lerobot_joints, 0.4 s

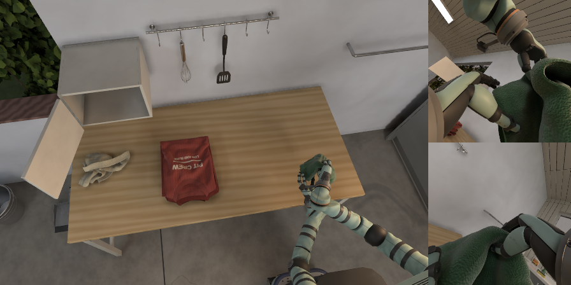R joints 61 -8 -34 70 -16 -112 114, 619 4 1077, 67 -29 -69, 52 -48 71, 8, tips 10 28 104, 17 47 104, 4 49 105. L joints 35 -2 -30 61 37 81 -25, 598 64 1015, 94 -21 28, 2 -76 -65, 81, tips 12 10 103, 17 -88 105, 4 -89 106. Torso joints 281. Base. Camera 154 579 2335, 46 -7 -89, -14 -99 0
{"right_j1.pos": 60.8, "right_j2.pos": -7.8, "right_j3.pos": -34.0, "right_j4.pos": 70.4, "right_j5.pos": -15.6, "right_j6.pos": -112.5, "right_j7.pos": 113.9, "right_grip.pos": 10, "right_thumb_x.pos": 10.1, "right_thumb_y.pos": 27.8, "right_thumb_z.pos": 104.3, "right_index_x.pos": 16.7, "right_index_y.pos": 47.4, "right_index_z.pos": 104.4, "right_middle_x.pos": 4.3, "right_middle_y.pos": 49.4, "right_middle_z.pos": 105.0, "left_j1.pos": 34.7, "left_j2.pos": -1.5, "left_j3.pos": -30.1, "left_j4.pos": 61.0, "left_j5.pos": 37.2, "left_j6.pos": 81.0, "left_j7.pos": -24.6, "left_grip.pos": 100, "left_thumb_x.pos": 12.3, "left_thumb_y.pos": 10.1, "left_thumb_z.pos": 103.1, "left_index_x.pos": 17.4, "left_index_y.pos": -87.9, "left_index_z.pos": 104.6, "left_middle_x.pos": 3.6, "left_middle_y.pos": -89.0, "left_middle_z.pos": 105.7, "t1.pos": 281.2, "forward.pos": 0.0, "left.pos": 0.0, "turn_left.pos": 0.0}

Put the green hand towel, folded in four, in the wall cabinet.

{"right_j1.pos": 60.8, "right_j2.pos": -7.8, "right_j3.pos": -34.0, "right_j4.pos": 70.5, "right_j5.pos": -15.6, "right_j6.pos": -112.6, "right_j7.pos": 113.8, "right_grip.pos": 0, "right_thumb_x.pos": 17.5, "right_thumb_y.pos": 65.3, "right_thumb_z.pos": 83.6, "right_index_x.pos": 16.6, "right_index_y.pos": 26.8, "right_index_z.pos": 94.1, "right_middle_x.pos": 3.5, "right_middle_y.pos": 38.1, "right_middle_z.pos": 99.8, "left_j1.pos": 37.6, "left_j2.pos": -0.9, "left_j3.pos": -31.6, "left_j4.pos": 58.2, "left_j5.pos": 39.6, "left_j6.pos": 82.5, "left_j7.pos": -25.1, "left_grip.pos": 100, "left_thumb_x.pos": 12.3, "left_thumb_y.pos": 10.4, "left_thumb_z.pos": 103.9, "left_index_x.pos": 17.4, "left_index_y.pos": -88.6, "left_index_z.pos": 104.6, "left_middle_x.pos": 3.6, "left_middle_y.pos": -88.6, "left_middle_z.pos": 105.6, "t1.pos": 281.2, "forward.pos": 0.0, "left.pos": 0.0, "turn_left.pos": 0.0}
